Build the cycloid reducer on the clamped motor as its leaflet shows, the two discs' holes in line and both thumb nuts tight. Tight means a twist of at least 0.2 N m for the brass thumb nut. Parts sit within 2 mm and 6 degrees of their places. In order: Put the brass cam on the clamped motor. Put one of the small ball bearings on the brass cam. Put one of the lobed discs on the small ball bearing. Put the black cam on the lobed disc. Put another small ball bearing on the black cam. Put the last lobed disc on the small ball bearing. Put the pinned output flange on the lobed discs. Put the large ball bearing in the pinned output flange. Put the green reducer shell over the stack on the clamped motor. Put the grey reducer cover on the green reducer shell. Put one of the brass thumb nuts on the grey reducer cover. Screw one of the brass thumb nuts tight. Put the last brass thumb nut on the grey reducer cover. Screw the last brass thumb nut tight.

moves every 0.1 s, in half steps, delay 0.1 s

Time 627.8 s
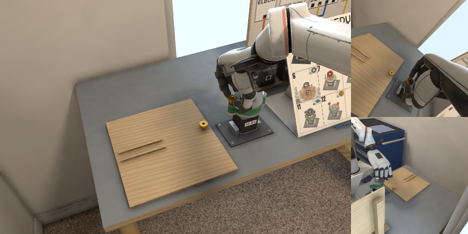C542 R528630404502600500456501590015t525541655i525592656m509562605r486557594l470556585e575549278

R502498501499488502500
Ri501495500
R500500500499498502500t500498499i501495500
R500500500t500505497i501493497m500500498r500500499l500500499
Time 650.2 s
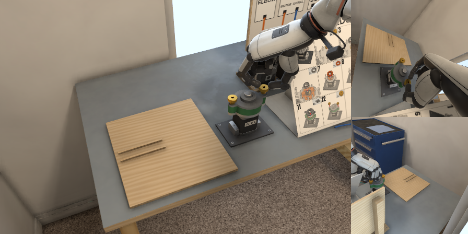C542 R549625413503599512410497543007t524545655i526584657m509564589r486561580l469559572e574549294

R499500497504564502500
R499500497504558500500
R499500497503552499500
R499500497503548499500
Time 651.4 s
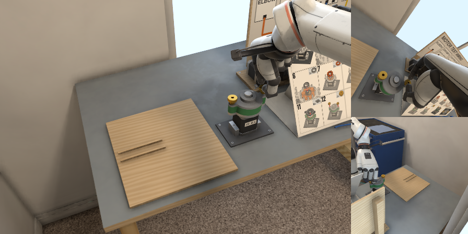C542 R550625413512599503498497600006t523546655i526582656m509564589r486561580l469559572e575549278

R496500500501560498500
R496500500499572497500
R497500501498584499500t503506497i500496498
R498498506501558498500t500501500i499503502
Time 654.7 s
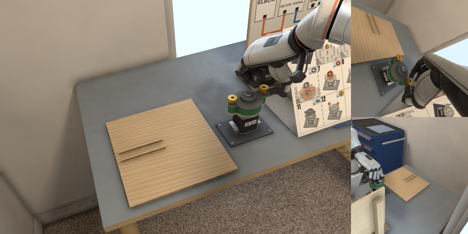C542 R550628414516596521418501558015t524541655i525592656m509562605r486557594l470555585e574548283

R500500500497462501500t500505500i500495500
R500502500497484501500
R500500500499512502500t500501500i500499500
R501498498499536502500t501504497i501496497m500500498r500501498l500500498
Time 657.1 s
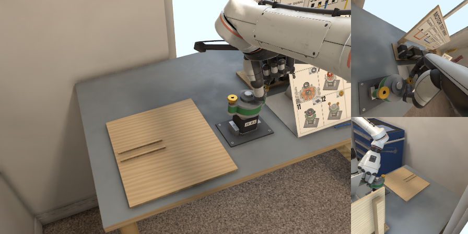C542 R551629412524597490539500592010t523544655i525588656m509564590r486560580l469559573e570549292

R500496500502434501500t500497500
R500498500501446503500
R503500499501448503500m500499507r500498506l501497503
R503498499501448503500i499501500m500498510r500498505l500498504
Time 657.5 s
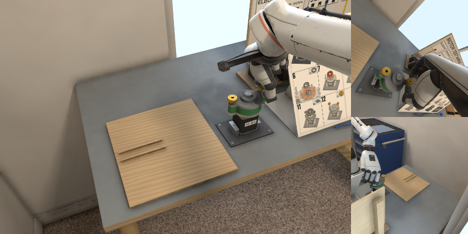C542 R551629413527596502488501599015t524541655i525591656m509564590r486560580l469559573e574548282

R502498501501452503500m500498511l501498508
R502498501501456503500t500501500m500500508r500499507l501499506
R503498499501456503500m500500505l500500504
R502498501501456503500r500500506l500500502
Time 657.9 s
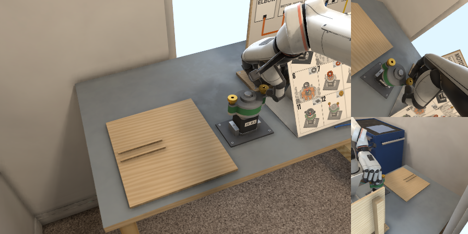C542 R550629413524596512452501588015t524541655i524592656m509561602r486557587l469556581e575549278

R502500501499456502500m500500502l500500502
R500500500499454502500r499500502l501500502
R500500500499452502500l501500502
R500500500499450502500r500500501l501499501
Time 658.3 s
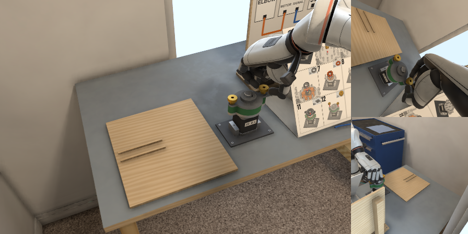C542 R550628414518596520425501566014t524541655i524592656m509561605r486557593l469556583e574548281

R499500502497448501500
R499498502497458501500t500505500i500495500
R500500500497478501500
R501500498499504502500t500501500i500499500
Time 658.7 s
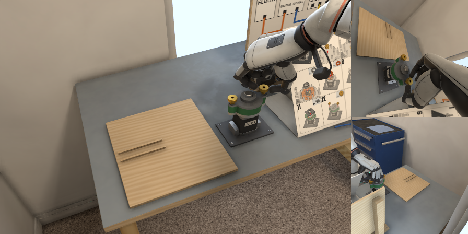C542 R549628414510596525406500535013t524542655i524591656m509561605r486557594l470555584e574549289

R501500498499530502500t501503498i501498498m500500499r500500498l500500499
R499498497499546502500t502510495i502491495m500500496r500500496l500501497
R501498498500550500500t502519491i503483491m500499495r500500496l501501496
R499496497502552501500t503520491i503483491m500500495r500500496l501501496
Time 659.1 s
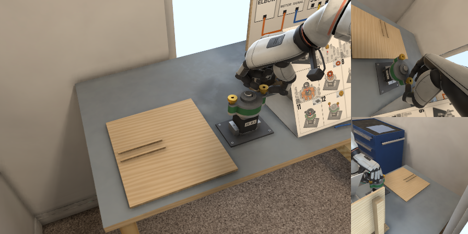C542 R550629414513597522414500550007t524546654i526587655m509562604r486557592l470555583e574548286

R499494497502550501500i503483493m500500495r500500496l501501496
R499494497503546499500t503518493i503485494m500500496r500500496
R499494497503544499500t502516494i502486495m500500496r500501496l500501497
R498496499503544499500t502513495i502488495m500500496r499501496l500501497
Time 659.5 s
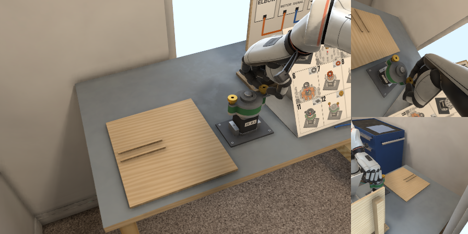C542 R551629414521597514441501581005t524547654i526586655m509561597r486557586l470557578e574549279

R498496499503544499500t501510496i501491496m500500496r499501496l500501497
R498496499501546498500t501506497i501495497m500500496r499501496l500501497
R498498499500548500500t501504498i501497498m500501497l500501497
R498498499501550498500t501502499i500498499m500502498r500502498l500501498
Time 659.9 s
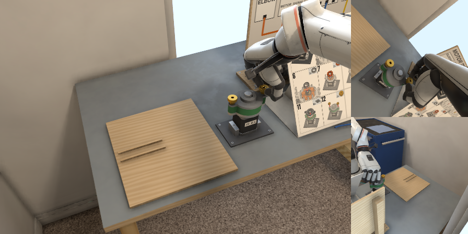C542 R551629413524597508467500595006t524547654i525586656m509561592r486558582l469558574e575549279

R498496499501550498500m500502498
R500496500501554498500t501505498i500496499r500502499
R501498498501572498500i501495498
R501498498499588497500t501506498
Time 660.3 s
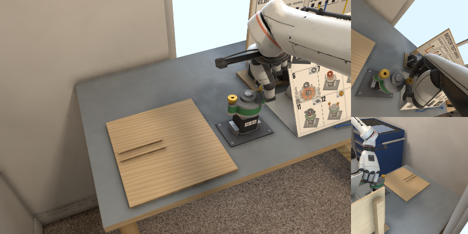C542 R551629412524597497512500599008t524546654i525587656m509564589r486560580l469559572e572549287

R500498500499570497500t500502499i500498499
R500498500499530497500t500499500i500501500r500499500
R500496500499478497500t500499500
R500498500499432497500t501498500i500502500
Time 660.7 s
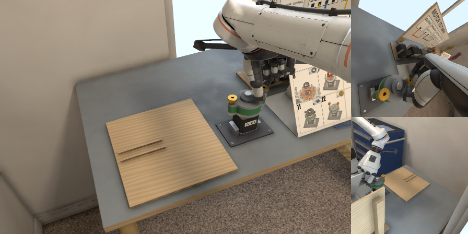C542 R551629411522597488550500587009t523545654i525587656m509564589r486560580l469559572e568549295

R500498500501416498500t500498500i499503500
R500496500502428501500t500497500
R501496498501442503500
R503498499501448503500
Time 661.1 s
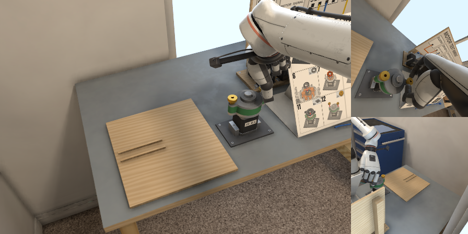C542 R551628412527596500495501600014t524542654i525591656m509564589r486559580l469559572e574548282

R503498499501450503500m500499506r500499503l500499502
R502500501501452503500m500498510r500498508l501497508
R502498501502454501500i500501500m500498511l500499506
R502498501502456501500m500500509l500499503
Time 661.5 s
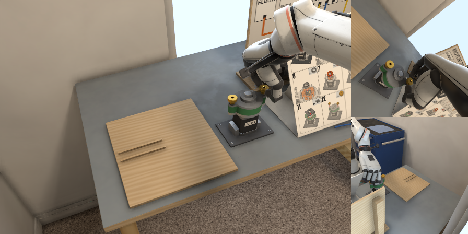C542 R550629413525596509462501593014t524541654i525591656m509562595r486558583l469558575e575549279

R502500501499456502500m499500506r500500503l501498504
R502500501499456502500r500500503l502498504
R502500501499454502500m500500502r500500503l501499504
R500498500499452502500r500500503l500500503
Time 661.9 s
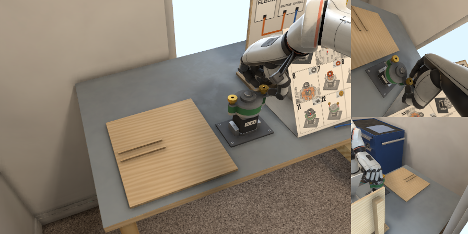C542 R550629414521596517434501575014t524541655i525592656m509561604r486557590l470555582e574549279

R500500500499450502500r500500503
R500500500499448502500
R500500500497452503500t501503500i500497500
R500500500497470503500t500505500i500496500
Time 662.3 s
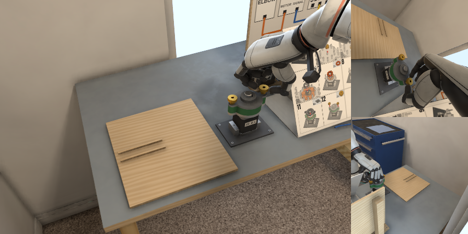C542 R550628414513596524411500545015t524541655i525592656m509561605r486557593l469555584e574548286

R502500501497496501500t500504500i500496500
R501500498499522502500t500501499i500499499
R499498497500542500500t501507496i501493496m500500497r500500497l501501497
R499498497500550500500t502516493i503485493m500499495r500500496l501501496
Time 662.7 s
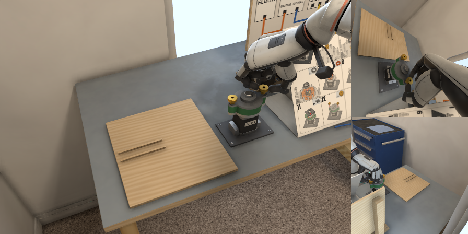C542 R550628414510597524408500540009t524544654i525589656m509561605r486557593l469555585e574549288

R501498498500552500500t503521491i504481491r500500496
R501496498502550501500t503519492i503484492m500500495r500500496l501501496
R499496497503546499500t503519492i503483493m500500495r500500496
R499496497503546499500t503517493i502485494r500501496l501501497
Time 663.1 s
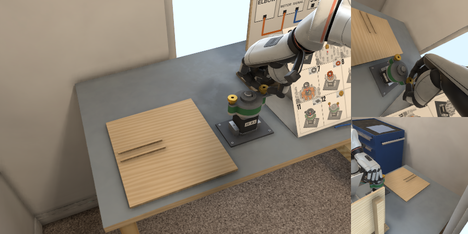C542 R550629414519597516433501574005t524547653i526586654m509561598r486557588l470557579e574549280

R499496497503544499500t502514494i501487495m500500496r500501496l500501497
R497496497503542499500t502511495i500490495m500500496r499501496l500501497
R498496499501544498500t502507497i501494497m500500496r499501496l500501497
R498498499500548500500t502505498i501495498m500501497r499501497l500501497
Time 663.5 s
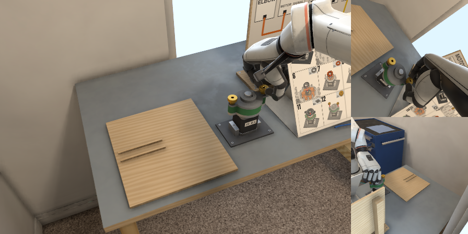C542 R551629413523597511457500590005t524547654i525586656m509561593r486558583l470558576e575549278

R498498499501550498500t501504499i500497499m500502498r500502497
R499498497501550498500t501504499m500502498l500501498
R500496500501550498500t501503499i500498499m500502498r500502499
R500498500501566498500m500501499
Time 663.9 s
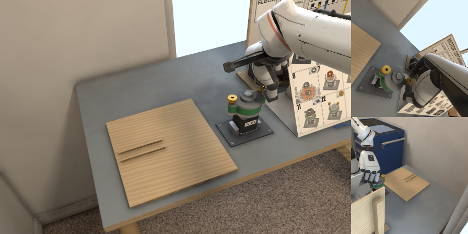C542 R551629412525597501493500600008t524546654i525587656m509563590r486560580l469559573e574548281

R501498498501586498500t501502499m500500501r499501501l500499501
R501498498499576497500t500501499i500499499m500500501l500500501
R500498500499542497500t499500500i500499500r500499500l500501500
R500498500499512497500t500499500i500501500m500500499l500501499
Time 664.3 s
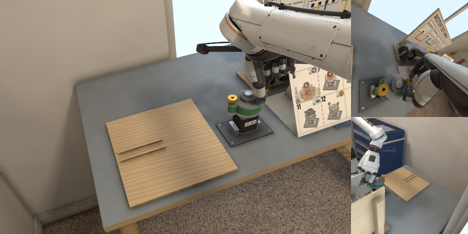C542 R551629411522597489545500589009t524545654i525587656m509564590r485561580l468559573e569549293

Rt501499500i500502500
Rt501498500i500502500
Rt500497500i499503500
hold
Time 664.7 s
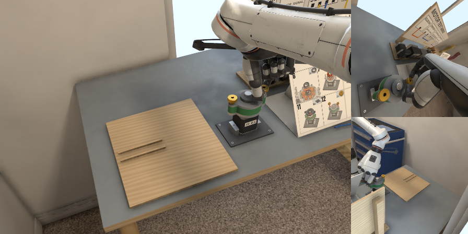C542 R551628411522597487550500587012t524543655i525590656m509564589r486560580l468560572e568549295

Rm500499506r500499503l501499502
Rm500498510r500499506l502497507
R503500499500482500500m500498511r500499505l502495507
R502500501498444499500m500500509r500498509l500499505
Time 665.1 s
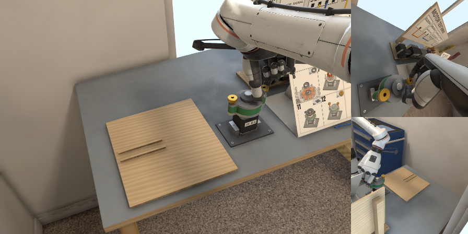C542 R551629412523597488545500589014t524541655i524592656m509561599r486559585l470556578e569549294

R502496501500418500500m500500506l500500504
R502496501502424501500r500499506l500501504
R501496498504440502500m500500502
R501498498503448503500r500500502l501500502
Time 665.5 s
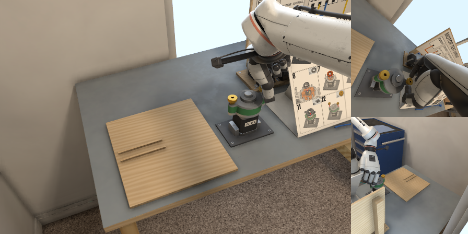C542 R551629413527596499497501600014t524541655i524592656m509561604r486557592l469557582e573548285

R503498499501450503500l501499501
R502498501501450503500l501499501
R502498501501454503500
R502498501501456503500l500500501
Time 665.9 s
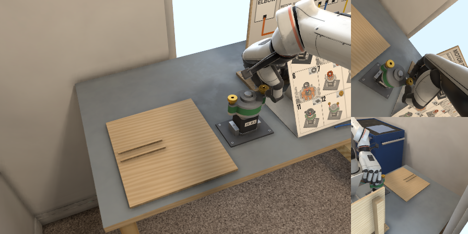C542 R551629413525596510460501592014t524541655i524592656m509561605r486557594l470556584e575549279

R502498501501456503500
R502498501499458502500
R502500501499456502500
R500500500499452502500
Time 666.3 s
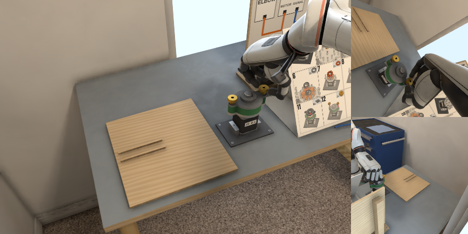C542 R550629414520596517432501574014t524541655i524592656m509561605r486557594l470556585e574549279

R500500500499450502500
R500500500499448502500
R502500501499450502500t501502500i500499500
R502498501499466502500t501501500
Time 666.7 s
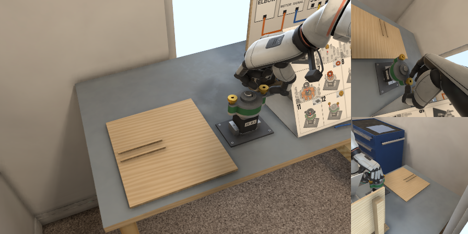C542 R549628414512596524410500543014t524541655i524592656m509561605r486557594l470556585e574548286

R500500500497486501500t501508497i501493497m500500498r500501498l501500498
R500500500497514501500t500503500i500497500m499501501r500501500l501500500
R501500498500538500500t501504499i501496499m499500500r500500499l500500499
R499496497500550500500t501511496i502490496m500500497r500500496l500500497
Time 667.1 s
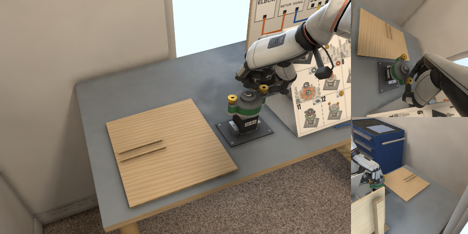C542 R550629415511597523409500541009t524545654i525588656m509562605r486557593l470556584e574549289

R501498498500552500500t502520490i503482490m500500495
R501498498502550501500t503519491i503483491m500500495r500500496l501501496
R499496497503548499500t502518492i503484493m500500495r500500496l501501496
R499494497503546499500t502516494i502486494m500500496r500500496
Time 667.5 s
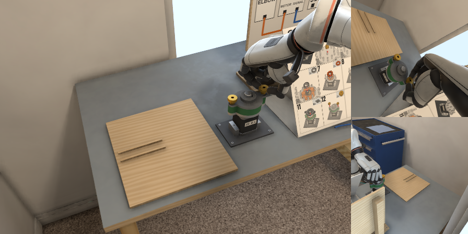C542 R551629414518597517431501572005t524547653i525586654m509562599r486557588l470557580e574548282

R498494499503544499500t502514495i502487495m500500496r500501496l500501497
R498496499503544499500t502512495i502489495m500500496r499501496l500501497
R498496499503544499500t502510496i502491497m500500496r499501496l500501497
R498496499503546499500t502507497i501494498m500500496r499501496l500501497
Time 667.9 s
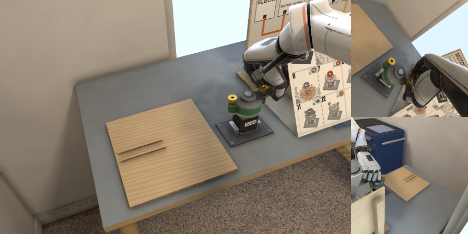C542 R551629413524597509462501593006t524547654i525586655m509562593r486558583l469558575e575549278

R498496499500550500500t502506498i501495498m500501497
R498498499501550498500t501504498i500496498m500502498r500502498l500501498
R500498500501550498500t501503499i500497499m500502498r500502499
R500498500501560498500t501502499i500498499m500501500r500502500
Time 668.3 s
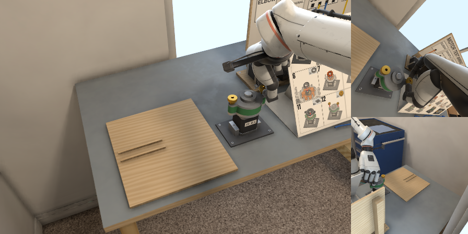C542 R551629412525597500499500600008t524546654i525587656m509563589r486560580l469559572e574548282

R500498500501580498500i500499499m500500501l501499501
R500498500499584497500t500502499r500500501
R500498500499554497500t500501500i500499500m500500499r500499500l500500501
R499498502499512497500t500500499i500501500m500500499l500501499
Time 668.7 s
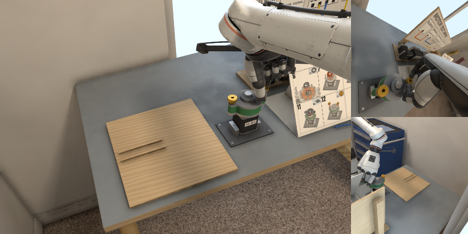C542 R551629412522597488547500588009t524545655i525587656m509564590r486560581l469559573e570549292

R500498500499460497500t501499500r500500499
R500498500499422497500t501499500i500502500
R500496500501418498500t501498500i500503500
R500498500502434501500t500498500
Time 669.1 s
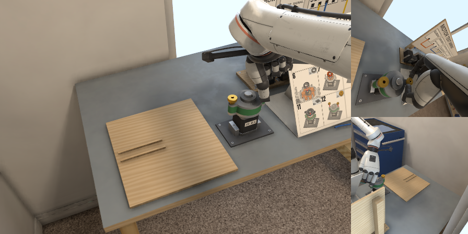C542 R551629412527596496513501599012t524543655i525589656m509564589r486560580l469560572e572549288

R501498498501446503500t500498499
R503498499501448503500
R503498499501450503500i500501500m500499505r500499502l500499502
R502498501501452503500t500500501m500499508r500498509l501497508
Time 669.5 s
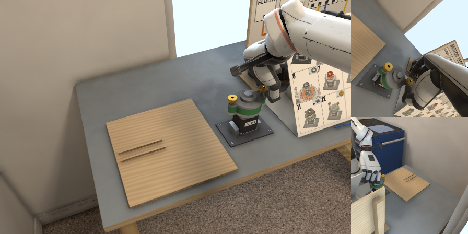C542 R551629413526596507472501596015t524541654i525591656m509563589r486560580l469560572e575549280

R502498501501454503500i499501501m500500508l501498505
R502500501499458502500m500500509r500499505l502497505
R502500501499456502500m500499508r500500503l501498504
R500500500499456502500r500500503l501498504
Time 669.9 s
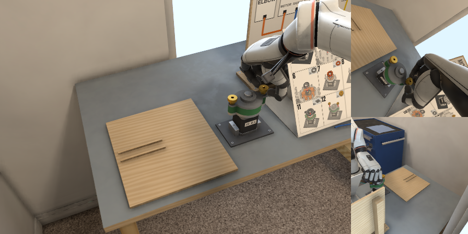C542 R550629414522596515441501581015t524541655i524592657m509562601r486558588l470556579e574549279

R501498498499454502500
R500498500499452502500m500500501r500500503l500500502
R500500500499448502500
R500500500498448504500l500501502
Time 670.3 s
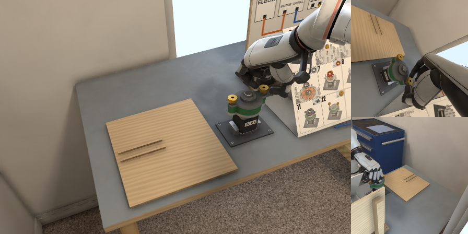C542 R550628414515596522416501554015t524541655i524592657m509561605r486557592l470555583e574548283

R500500500497460503500t500505500i501495500r500500501
R500500500497480501500
R500500500497506501500
R501498498499532502500t500503498i500496498m500501499r499500499l500500499
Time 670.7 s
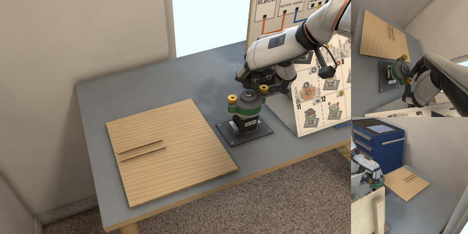C542 R549629414509596525406500534009t524544655i525588657m509561605r486557594l470555585e574549290

R499498497500546500500t501510495i502490494m500500496r499500496l501501496
R501498498500552500500t502516492i503484491m500500495
R501498498502552501500t502514494i502487493m500500495r500500496l501501496
R499496497503548499500i502487495m500500495r500500496l501501497
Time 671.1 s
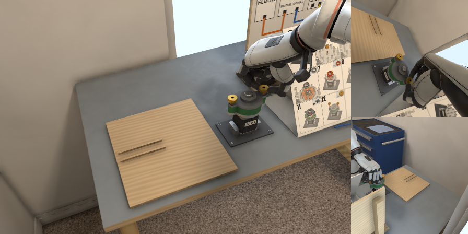C542 R550629414516597518423501563006t524547653i526586655m509562600r486557590l470556581e574548284

R499494497503546499500t502512496i502489496m500500496r500501496l501501497
R499496497503546499500t502510496i502490496m500500496r500501496l500501497
R499496497503544499500t502508497i501492497m500500496r500501496l500501497
R498496499503544499500t501505498i500495498m500500496r500501496l500501497
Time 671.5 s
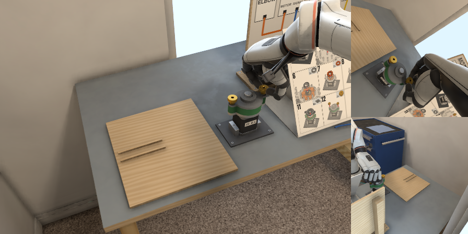C542 R551629413522597512449501586006t524546654i525586656m509562595r486558585l470558577e574549279

R498496499503546499500t501503499i500497499m500501496r500501496l500501497
R498496499501548498500t501502499i500498499l500501497
R498498499501550498500t501501499i500499499m500501500r500502499l500500499
R498498499501550498500m500500503r500501502l501499502
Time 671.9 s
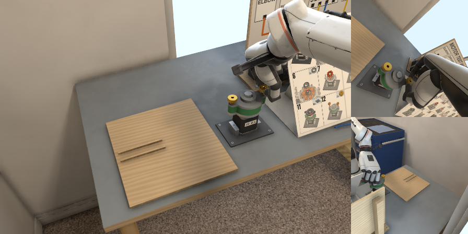C542 R551629413525597504482501598008t524545654i525587656m509563590r486559581l469559573e575549280

R500496500501556498500t501501500i500499500m500500505r500500504l501498504
R501498498501574498500t501502499i500498499m500500505r500499504l501499504
R501498498501588498500t501503499i500497499m500500501r500500501l500500501
R500498500499564497500t500502499i500499499m500500499r500500499l500500499
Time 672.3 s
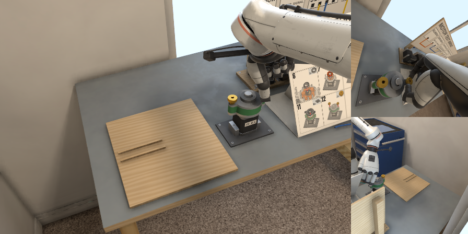C542 R551629412523597493531500595009t524544654i525587656m509563596r486559585l469557577e572549287

Rt500499500i500501500m500500497r500501498l500501498
R500498500497472497500t500499500i500502500r500500498
R500498500499428497500t501498500i500502500m500500499l500500499
R501498498500418500500t500498500i499503500
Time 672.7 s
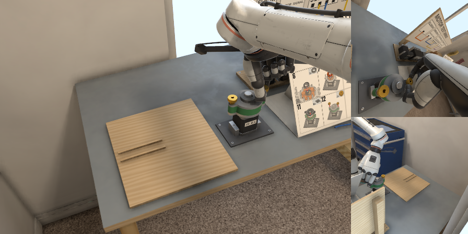C542 R551629412525596491534500594011t524543655i525588656m509563593r486560583l469558575e569549293

R501498498502430501500t500497500
R500498500501442503500t500498500i500502500m500500502r500500502l501499502
R503498499501448503500t500499500m500499506r499500504l500500503
R503498499501450503500t500501500i500501500m500500508r499500505l500500504
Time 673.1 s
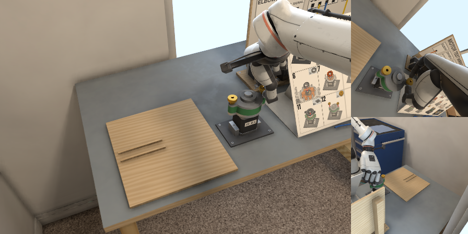C542 R551629413526596503484501599015t524540655i525591656m509563594r486559584l469557576e574548282

R503498499501452503500m500500508r499500505l500500504
R502498501501454503500m500500506r500500503l500500504
R502498501502454501500r500500503l501500502
R502500501500456500500m500500502r500500503l501500502
